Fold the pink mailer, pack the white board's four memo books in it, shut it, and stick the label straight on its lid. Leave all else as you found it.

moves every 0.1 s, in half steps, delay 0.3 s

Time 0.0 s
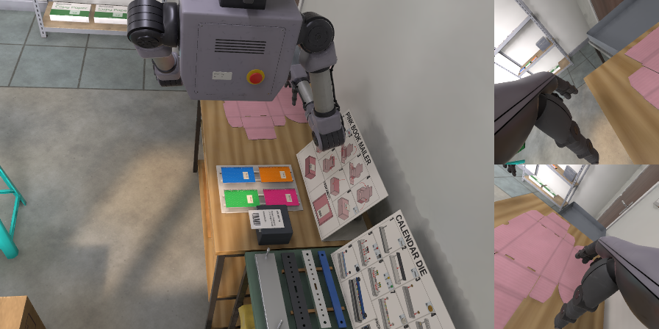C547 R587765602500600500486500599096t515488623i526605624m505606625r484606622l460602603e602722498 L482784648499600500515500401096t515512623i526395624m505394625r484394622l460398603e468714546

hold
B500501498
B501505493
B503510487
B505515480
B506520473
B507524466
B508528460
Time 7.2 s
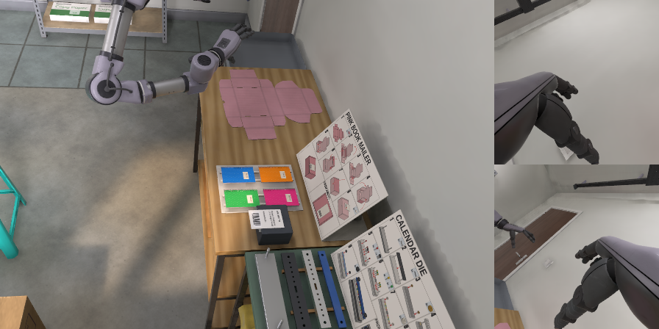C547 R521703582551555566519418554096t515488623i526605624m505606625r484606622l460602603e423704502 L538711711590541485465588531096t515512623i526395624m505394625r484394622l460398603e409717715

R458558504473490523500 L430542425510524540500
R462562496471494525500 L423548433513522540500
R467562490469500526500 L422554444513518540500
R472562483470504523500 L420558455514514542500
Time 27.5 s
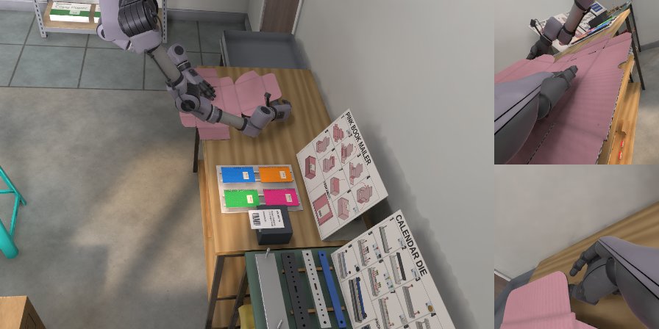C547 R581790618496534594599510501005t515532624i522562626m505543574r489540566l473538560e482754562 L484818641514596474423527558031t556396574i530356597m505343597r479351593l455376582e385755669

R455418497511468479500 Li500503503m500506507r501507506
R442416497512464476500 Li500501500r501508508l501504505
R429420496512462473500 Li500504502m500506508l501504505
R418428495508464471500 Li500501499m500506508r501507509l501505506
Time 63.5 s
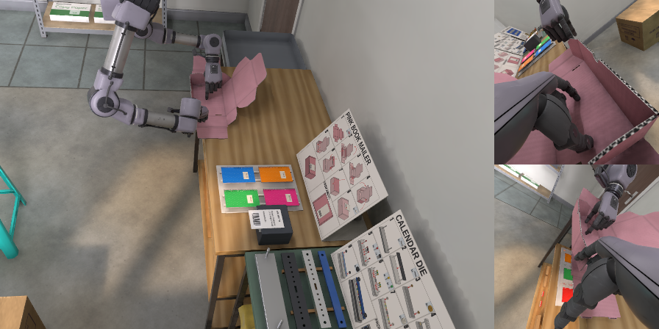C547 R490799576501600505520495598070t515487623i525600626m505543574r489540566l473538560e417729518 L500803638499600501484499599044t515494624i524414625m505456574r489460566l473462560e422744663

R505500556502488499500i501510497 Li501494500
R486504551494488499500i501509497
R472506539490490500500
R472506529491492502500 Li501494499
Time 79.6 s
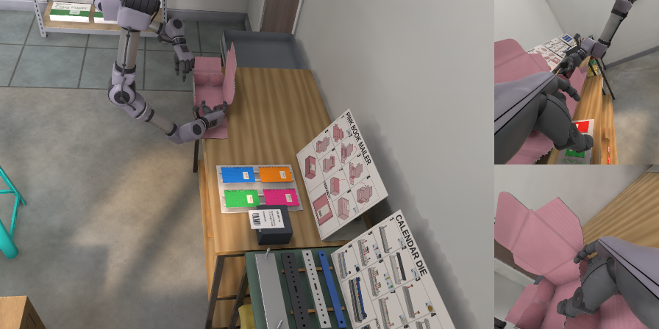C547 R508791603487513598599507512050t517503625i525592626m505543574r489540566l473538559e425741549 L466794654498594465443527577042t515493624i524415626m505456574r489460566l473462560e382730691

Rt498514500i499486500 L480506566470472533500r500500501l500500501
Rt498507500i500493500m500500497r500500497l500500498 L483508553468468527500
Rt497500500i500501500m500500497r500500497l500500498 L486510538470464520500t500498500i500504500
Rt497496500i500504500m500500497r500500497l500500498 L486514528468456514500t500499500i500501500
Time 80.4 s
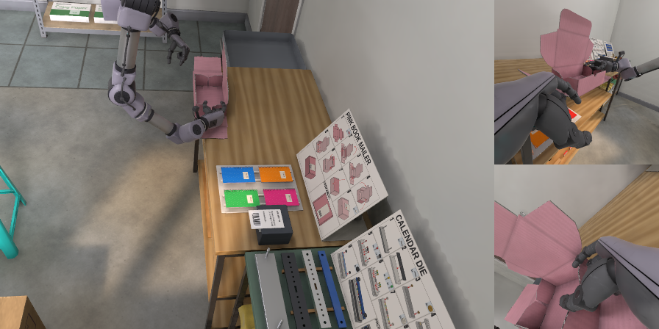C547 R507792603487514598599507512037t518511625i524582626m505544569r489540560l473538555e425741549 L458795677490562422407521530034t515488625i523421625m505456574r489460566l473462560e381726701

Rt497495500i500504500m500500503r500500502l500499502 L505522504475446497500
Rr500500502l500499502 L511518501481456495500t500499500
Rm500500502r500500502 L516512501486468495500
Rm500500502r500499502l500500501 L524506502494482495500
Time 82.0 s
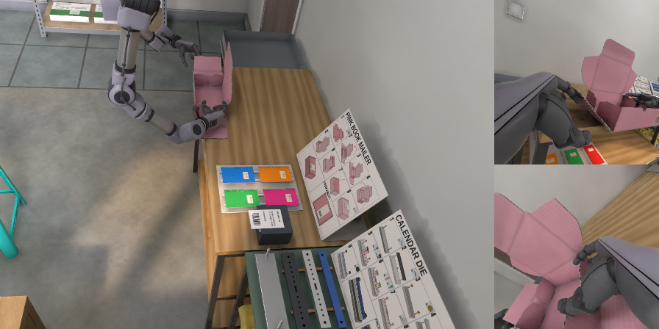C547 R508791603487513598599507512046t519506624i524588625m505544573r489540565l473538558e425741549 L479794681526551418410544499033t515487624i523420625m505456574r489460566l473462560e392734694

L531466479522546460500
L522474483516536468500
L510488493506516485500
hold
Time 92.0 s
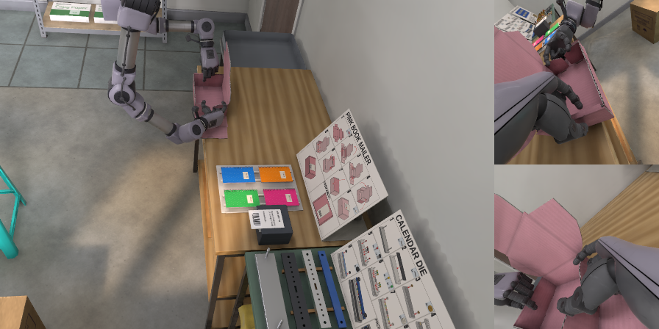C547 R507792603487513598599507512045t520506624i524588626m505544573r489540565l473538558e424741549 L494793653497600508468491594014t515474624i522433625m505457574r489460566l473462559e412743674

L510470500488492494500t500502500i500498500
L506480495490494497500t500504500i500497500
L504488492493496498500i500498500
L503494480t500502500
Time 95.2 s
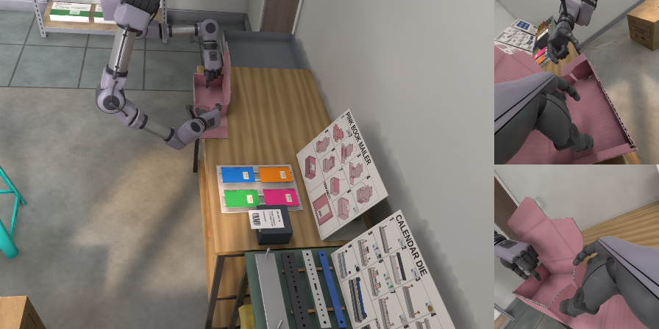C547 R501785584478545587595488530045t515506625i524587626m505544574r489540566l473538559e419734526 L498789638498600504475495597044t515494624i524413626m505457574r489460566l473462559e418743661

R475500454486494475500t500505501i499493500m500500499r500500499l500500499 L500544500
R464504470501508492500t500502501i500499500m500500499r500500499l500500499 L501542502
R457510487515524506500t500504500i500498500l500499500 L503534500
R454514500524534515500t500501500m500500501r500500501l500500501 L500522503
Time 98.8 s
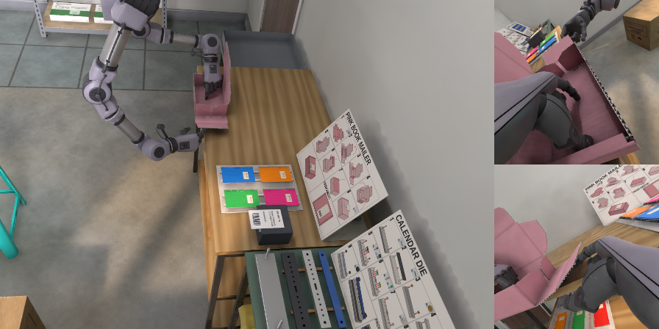C547 R493800570521535591596476487033t515513625i523579626m505544575r489540566l473538560e408733535 L499803638498600501478499598044t515494624i524413626m505457574r489460566l473462559e420744663

R514470509477464467500
R514470512480464470500
R514470515478464471500i500502500
R514470522481464472500
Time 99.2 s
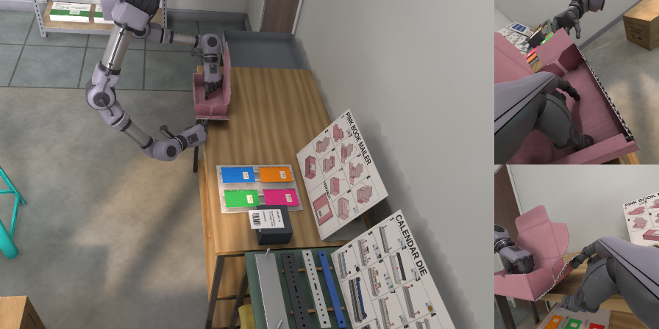C547 R495794571509548587585450519033t515513625i523579626m505544575r489540566l473538560e414733528 L499803638498600501478499598044t515494624i524413626m505457574r489460566l473462559e420744663

R512472526484464472500
R513472530483462471500
R513476530484464472500
R509484518489478483500
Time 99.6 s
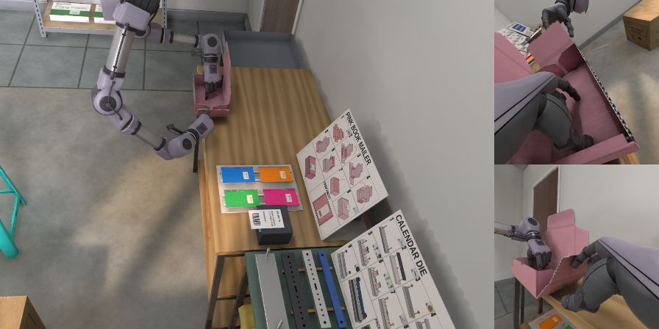C547 R497788575498561580563439548034t515513625i523579626m505544575r489540566l473538560e421733524 L499803638499600501478499598044t515494624i524413626m505457574r489460566l473462559e420744663

R504494505496492495500
R499500498
hold
hold
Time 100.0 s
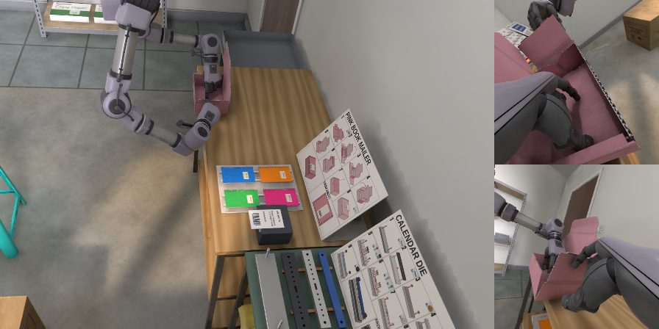C547 R499784580493569572541436565034t515513625i523580626m505544575r489540566l473538560e425734523 L499803638498600501478499598045t515494624i524413626m505457574r489460566l473462559e420744663

Li501495500
R500500500
R501500502
hold
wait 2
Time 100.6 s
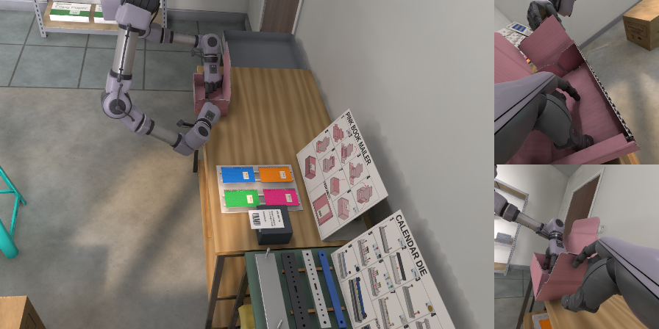C547 R499784581493569572541436565034t515513625i523580626m505544575r489540566l473538560e426734524 L499803638498600501478499598045t515494624i524413626m505457574r489460566l473462559e420744663

R502490529495488494500i500501500
R504482558489476486500i500501500
R506482564487478483500i500501500
R501488554485486481500i500501500
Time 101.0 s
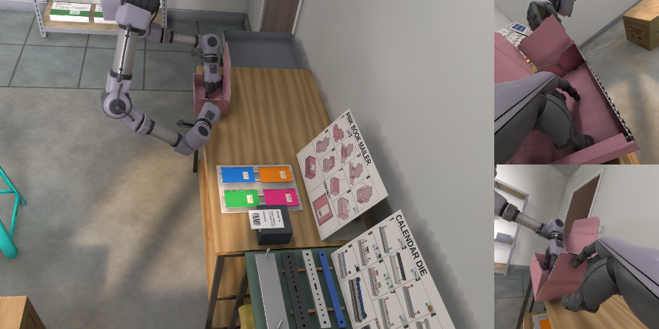C547 R499784581492569572540436566034t515513625i523580626m505544575r489540566l473538560e426735524 L499803638499600501478499598045t515494624i524413626m505457574r489460566l473462559e420744663

R497496545485498477500
R495502539485506474500
R493510530485508477500i500501500
R495516526484504482500
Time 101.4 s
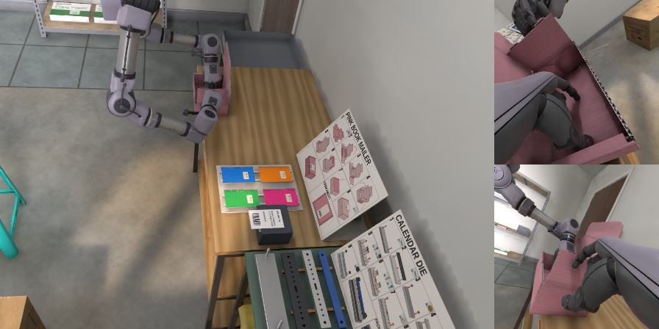C547 R500781594494577563522439576033t515513625i523579625m505544575r489540566l473538560e428738530 L499803638498600501478499598045t515494624i524413625m505457574r489460566l473462559e420744663

R499518526483496491500 Li501494500
R503518523479488499500
R505518519474486502500i500502501
R504520515472488503500i500501501
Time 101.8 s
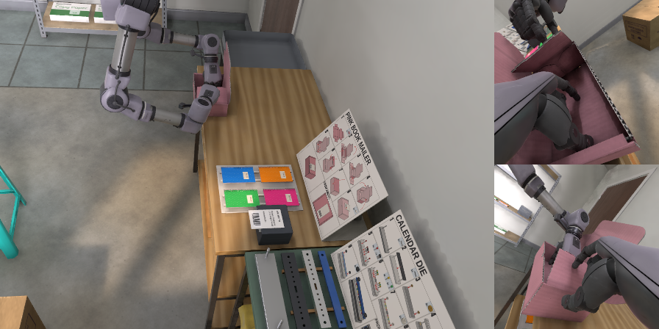C547 R499784601509584553515446583033t515513625i523579625m505544575r489540566l473538560e421738535 L499803638498600501478499598045t515494624i524413625m505457574r489460566l473462559e420744663

R504520512470490503500t500501499
R502522509467492503500t500501500i500498500
R500522507465494504500t500503500i500496499m500500499r500500499l500500499
R500520507465498504500t500508499i499491498m500500498r500500498l500500498 Li501495501
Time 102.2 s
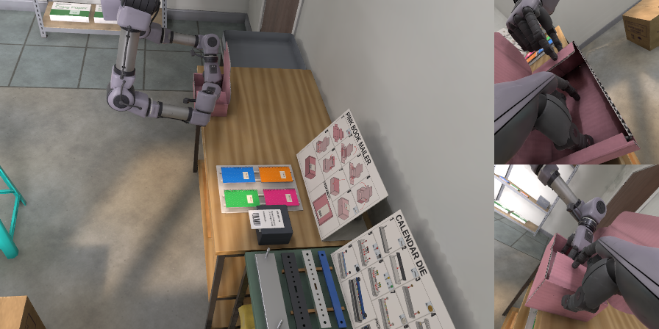C547 R500789605503594534507466594033t515513624i523580626m505544575r489540566l473538560e427741542 L499803638499600501478499598045t515494624i524413625m505457574r489460566l473462559e420744663

R501516504464500502500t501518497i499483496m500500497r500500497l500500497
R501512502464500502500t501523495i498478495m500500497r500500497
R502508499467502503500t501516497i499486497m500500497r500500497l500500498 L499520498
R503506500471502502500t502519496i499489498m500500497r500500497l500500498
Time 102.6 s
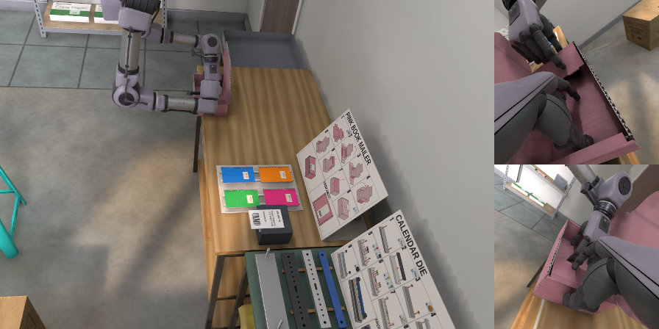C547 R500793606500599512505488599027t515518624i523574625m505544573r489540565l473538558e429742547 L499803638498600501478499598045t515494624i524412626m505457574r489460566l473462559e420744663

R501508502476502501500t501520496i499491498m500500497r500500497l500500498
R501510502480504500500t501521495i499490497m500500497l500500498
R500512503486502501500t501522494i499488496m500500497r500501498l500501498
R498512501490500500500t502523493i499488496m500500497r500501498l500501498 Li501493499
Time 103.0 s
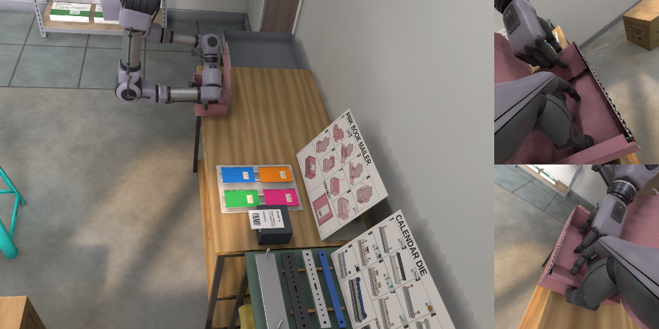C547 R500795604499599488506512599012t515525623i522562623m505544569r489540561l473538556e429743556 L499803638499600501478499598044t515494624i524414626m505457574r489460566l473462559e420744663

R498510501496500501500m500500497r500501498l500501498 Li501492499
R499510498t503525492i499488496m500501498r500501498
R499510496t504527491l500501499
R499510496t504528490i499486495r500501499
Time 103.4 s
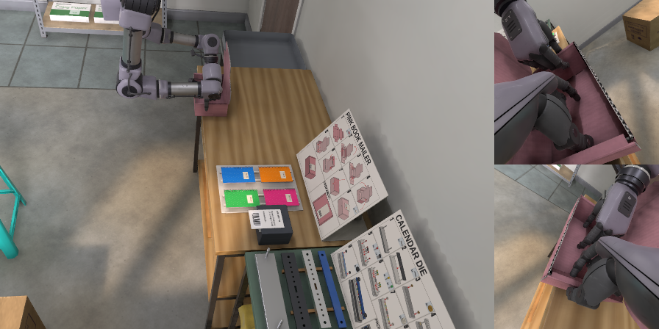C547 R500796604498597478508522597008t514528623i521557622m505544565r488541558l473539553e429743562 L499803638498600501478499598045t515494624i524413626m505457574r489460566l473462559e420743663

R498510494502500499500i499485494
Rt504529489i499484493
R500512493i499482492
R500512493501500502500t504530488i498481491m500500499l500501499
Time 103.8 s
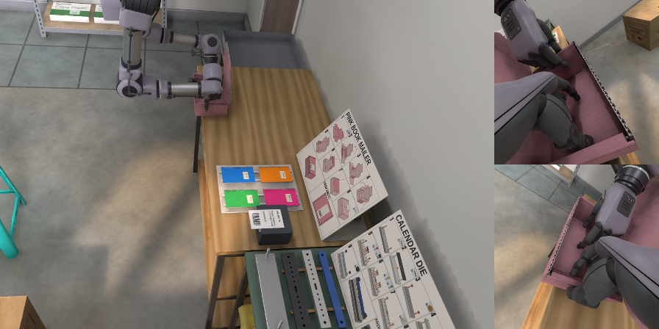C547 R500795604498598479508521597008t514529623i521558623m505545564r488542556l472539552e429743561 L499803638498600501478499598045t515494624i524413625m505457574r489460566l473462559e420744663

R500510493503500500500
R500510490507498500500
R500510490512498499500
R500508490516500498500
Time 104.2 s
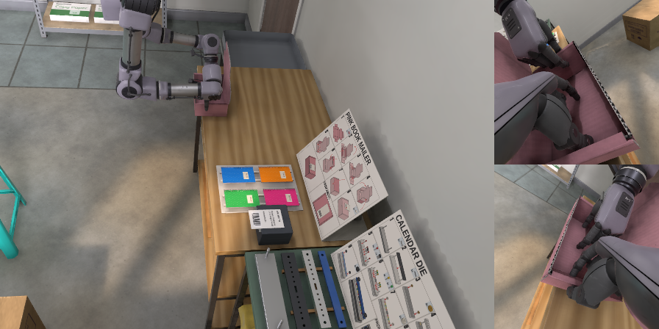C547 R500795604498598481509519598007t514530623i521558623m505545563r488542556l472540551e429743559 L499803638499600501478499598045t515494624i524412625m505457574r489460566l473462559e420744663

R500506490520500497500
R500506490523498497500t504526489
R498504491526498498500
R500502493529500498500t503524490i498478489 Li501494501
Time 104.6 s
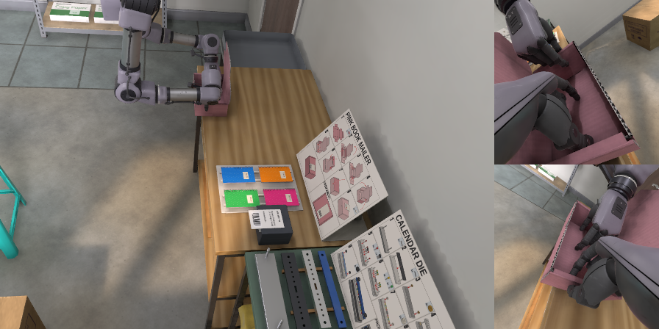C547 R500795603499600493509507599005t514532622i522559624m505545563r488543556l472540551e429742552 L499803638499600501478499598045t515494624i524412625m505457574r489460566l473462559e420744663

R501504494519500498500
hold
R500502500t504521492
hold
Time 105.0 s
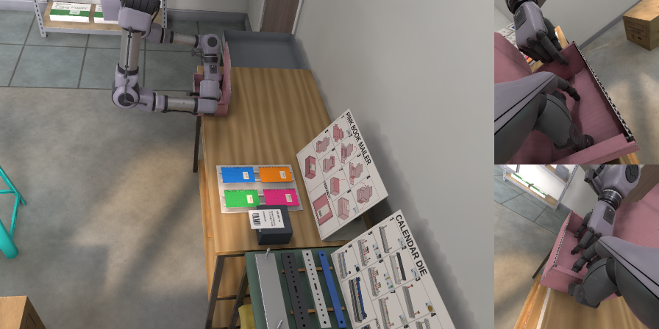C547 R500795602500600509508491599003t514534621i522560624m505545563r488543556l472540551e428742546 L499803638499600501478499598044t515494624i524413626m505457574r489460566l473462559e420744663

R500502500503500500500
R500502500510500500500 Li501493499
R500500497516500498500
R500500497520500497500
R500500497519500498500
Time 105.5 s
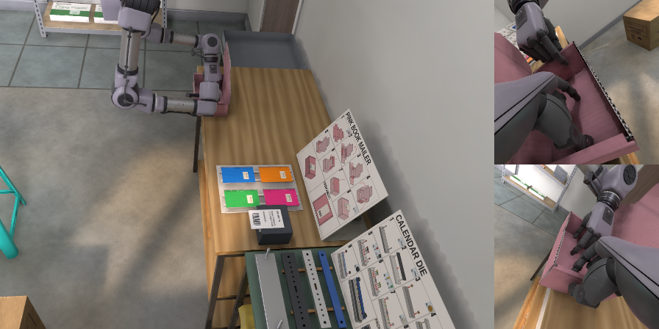C547 R500795602500599511508489599003t514534622i522560624m505545563r488543556l472540551e428741545 L499803638498600501478499598044t515494624i524413626m505457574r489460566l473462559e420744663

R502500499512500499500
hold
hold
R501500504493500500500
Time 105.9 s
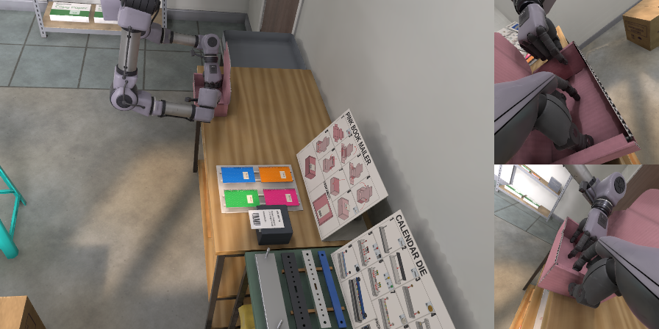C547 R500795602501597523508477597003t514535621i522559624m505545563r488543556l472540551e428741542 L499803638499600501478499598044t515494624i524413625m505457574r489460566l473462559e420744663

R500502507483500501500
R500502510478500501500
R500504510478500501500t503519493i498480490r500501499 Li501492500
R500506510480500503500t503515495i499485493
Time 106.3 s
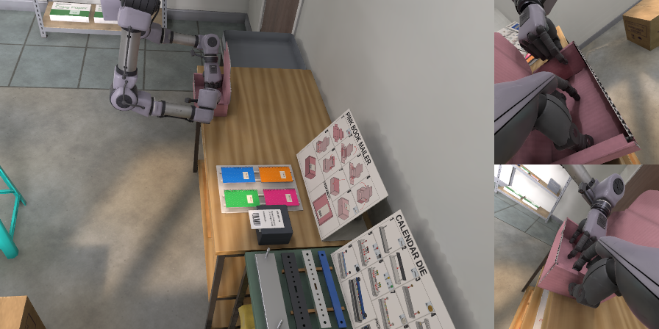C547 R500795602502598520508480598003t514535621i522559624m505545563r488543556l472540551e428741543 L499803638499600501478499598044t515494624i524413625m505457574r489460566l473462559e420744663

R500506510480500503500t502511497i499490496
R499508508481500502500t501505499i500497499r500499501
R500508507481498502500t500502500i500502501
R500508507484498502500t500502499
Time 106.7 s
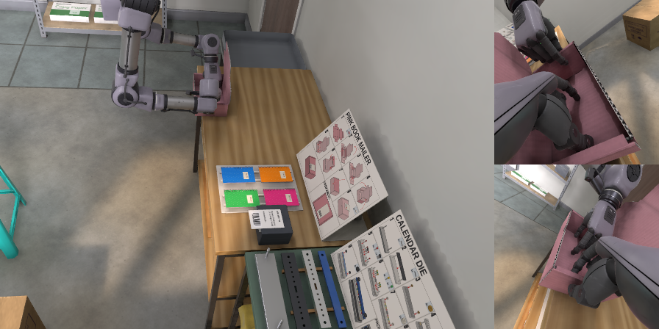C547 R500795603500600502509498600005t514532622i521558623m505545563r488543556l472540551e428742550 L499803638499600501478499598044t515494624i524413625m505457574r489460566l473462559e420744663

R499508506486500501500
R498506504486500501500i500501500
R500504503488500501500t501503499i500503500
R500504503491500502500
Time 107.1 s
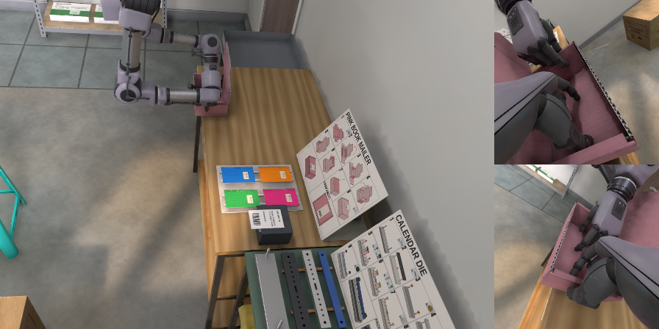C547 R500796604499599488508512599010t513527623i522559623m505545563r488542556l472540551e429743557 L499803638498600501478499598045t515494624i524413625m505457574r489460566l473462559e420744663

R498504501493498500500t501505498i500502500
R498502501494498499500t502506498i500501500
R498502501497500500500t503502501i501504502m500499511r500498509l501497509
Rt503509499i500495499m500499509r500498508l501497507
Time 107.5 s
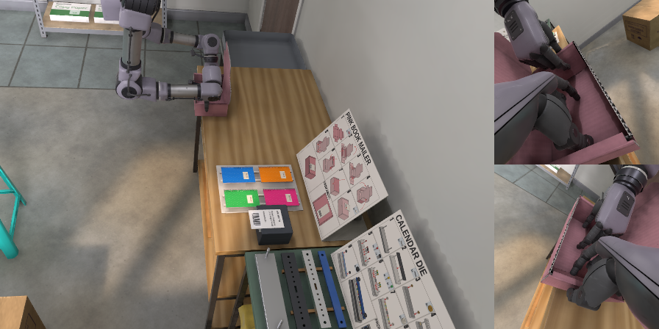C547 R500797604498598480509520598013t513526623i522562623m505545563r488542557l472540551e429743561 L499803638499600501478499598045t515494624i524413625m505457574r489460566l473462559e420744663

R499502498t503518496i499485495m500500504r500499503l500499503
Rt504529490i498475489m500500497r500500497l500500498
R498500497t504529489
R499502496t504530489i498478490m500500497r500500497l500500498
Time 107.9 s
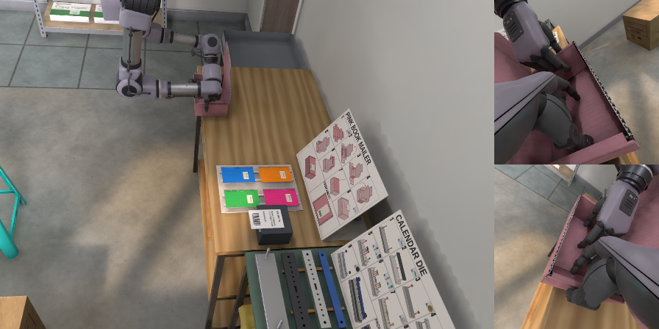C547 R500797604498597478509522597013t514526623i522564624m505543571r489540563l473537557e429743562 L499803638498600501478499598045t515494624i524412625m505457574r489460566l473462559e420744663

R499502496503500500500m500500497r500501497l500500498
Rm500500497l500501498
R499502496503498500500m500500497r500501498l500501498
R499502496506498501500
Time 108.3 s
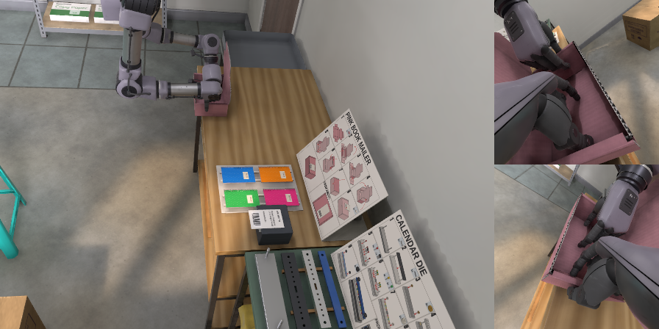C547 R500797603498598478509522597006t513530623i521558623m505544567r489540560l473538555e429743560 L499803638499600501478499598045t515494624i524413625m505457574r489460566l473462559e420744663

R499500496507500500500m500501498r500501498l500501498 Li501493501
R499500498513500500500t504528489i498479489
R499498498519498498500i499482491m500501499r500501499l500501499 Li501492500
R499498496523498497500t504527489
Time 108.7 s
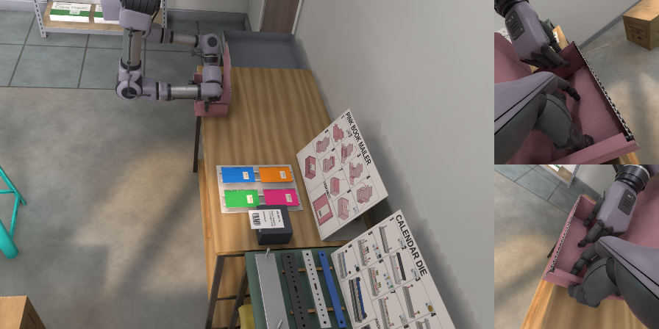C547 R500797602498598481508519598000t514534622i521554622m505544564r488542557l473539552e429743558 L499803638499600501478499598044t515494624i524413626m505457574r489460566l473462559e420744663

R499498496526500498500
R500496497529500498500l500501500
R500496497530500497500t504525489i498480489 Li501492499
R502496499519500498500
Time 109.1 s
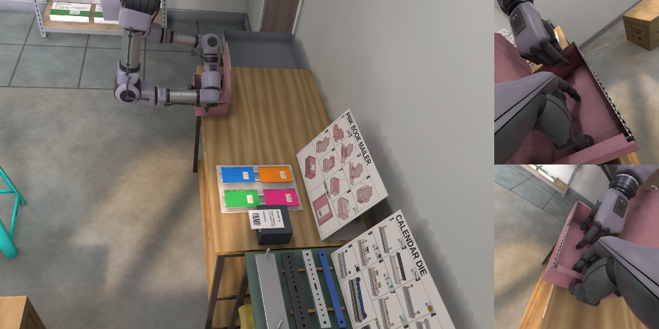C547 R500796602499600494508506599000t513536622i521553622m505545563r488543556l472540551e429742550 L499803638499600501478499598044t515494624i524413626m505457574r489460566l473462559e420744663

Li501491499
hold
hold
R499502506486500501500t503523490i498480489
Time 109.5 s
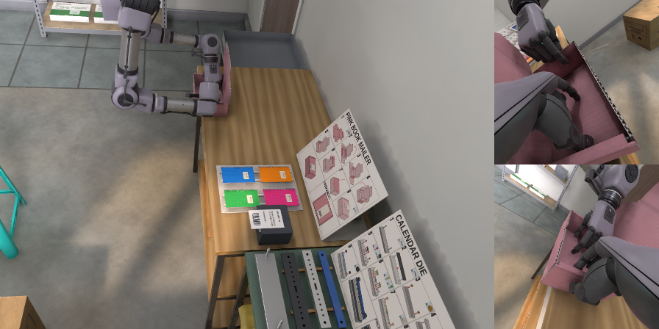C547 R500796602500600509508491599000t513537622i521554623m505545562r488543556l472541551e428742545 L499803638499600501478499598044t515494624i524413626m505457574r489460566l473462559e420744663

R500508507471500502500t503521492i499482491
R502512509467500503500t503519493i499484492
R500516507470498503500t503518493i499485493
R501518504477498503500i499487493
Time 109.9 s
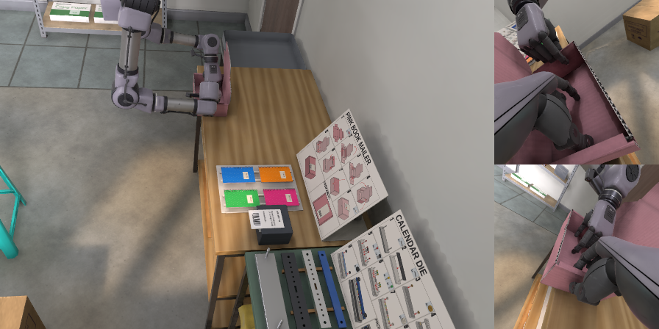C547 R500796602500600502509498600000t513537622i521554623m505545562r488543556l472541551e428742549 L499803638499600501478499598044t515494624i524413625m505457574r489460566l473462559e420743663

R500516503484500502500i499488495 Li501492500
R499516498488500501500t503519493i499491496
R499518498
R499518498497498500500t505519493i499490495
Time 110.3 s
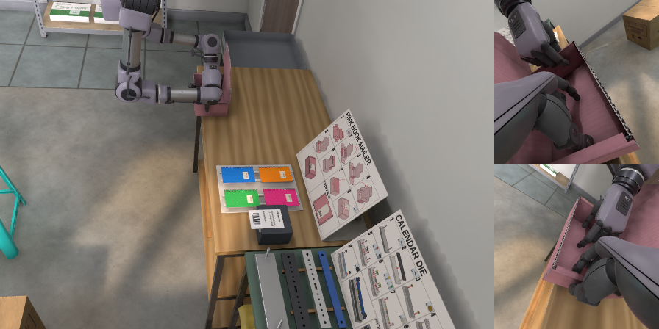C547 R501797603498598482509518598000t513534623i521551621m505545562r488543556l472541551e429743558 L499803638499600501478499598045t515494624i524412625m505457574r489460566l473462559e420743663

hold
Li501493501
R498516494i499492497
hold
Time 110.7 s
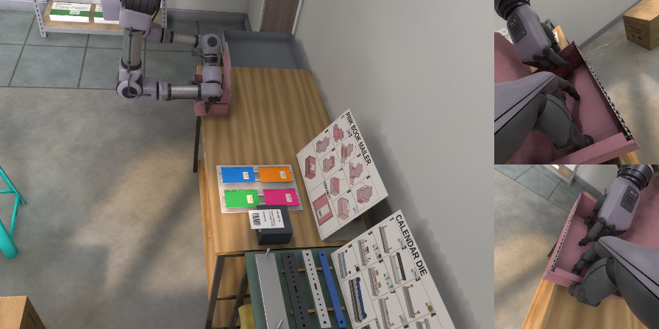C547 R501798603498598478509522597000t513533623i521550620m505545562r488543556l472541551e429743560 L499803638499600501478499598045t515494624i524412625m505457574r489460566l473462559e420744663

hold
R500508493503500500500t504519494i499494498
R500502493507500500500t503513496i500497499 Li501493499
R501498494510498500500t501504499i500498499
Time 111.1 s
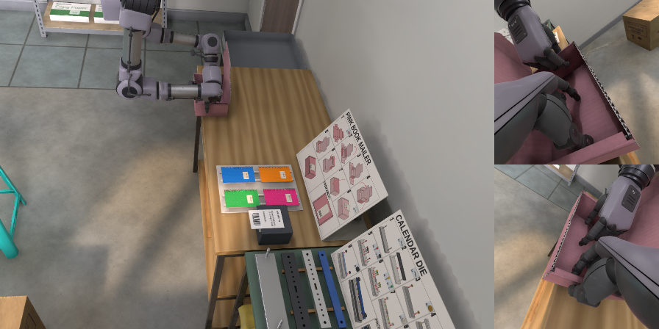C547 R501798603498598478509522597000t513532623i521549620m505545562r488543556l472541551e429743560 L499803638499600500478499598045t515494624i524413627m505457574r489460566l473462559e420744663

R502492496510498500500t500499500i500499499
R502486496510500500500i500499499
R500482497509500498500
R500480497509500498500
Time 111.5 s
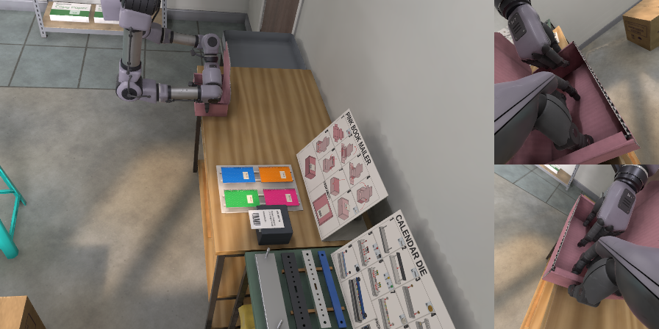C547 R501797603498599484508516598002t513531623i521551621m505545562r488543556l472541551e430743557 L499803638499600501478499598045t515494624i524412626m505457574r489460566l473462559e420744663

R499482498509500498500t500498500i500501500
Rt500496499i500504500
Li501494499
R500500497501500502500t501497500i500504501m500500502r500499502l500499501
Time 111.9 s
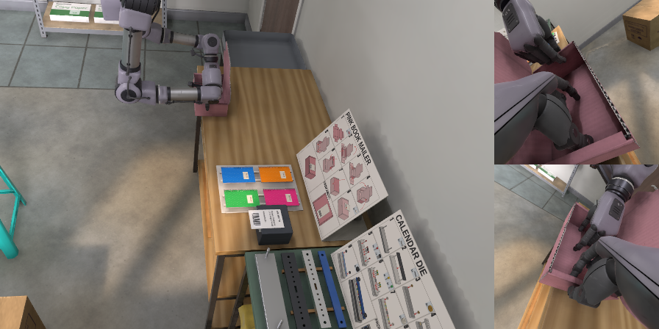C547 R501793603499600491509509599004t512529623i521551621m505545562r488543556l472541551e429743554 L499803638499600501478499598045t515494624i524412626m505457574r489460566l473462559e420744663

Rt502499501i501507503m500499506r500499505l500499504
R500500497i501508504m500498507r500497506l500499504 Li501495500
Ri501508503m500499507r500498506l500499505
Rt501500501m500500505r500499505l500499504
